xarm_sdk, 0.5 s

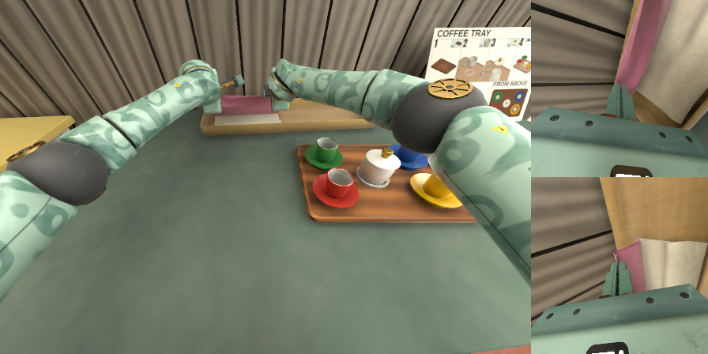R 897 -102 95, 86 0 -50, -50 -1 -86, 2. L 894 93 98, 87 -1 -49, -49 -1 -87, 2. Base. Head -6 46. Camera 273 -8 342, 69 -7 -72, -10 -100 0
right.set_servo_cartesian([896.5, -102.3, 94.6, -120.1, -0.3, -89.6])
right.set_gripper_position(16)
left.set_servo_cartesian([894.0, 93.1, 97.8, -119.4, -1.0, -90.4])
left.set_gripper_position(13)
base.move(0.0, 0.0, 0.0)
head.move(-5.7, 45.9)

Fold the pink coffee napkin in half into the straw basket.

right.set_servo_cartesian([872.5, -103.0, 71.5, -131.0, -0.5, -89.5])
right.set_gripper_position(27)
left.set_servo_cartesian([871.2, 92.9, 73.9, -129.9, -1.6, -90.2])
left.set_gripper_position(25)
base.move(0.0, 0.1, 0.0)
head.move(-5.6, 45.9)
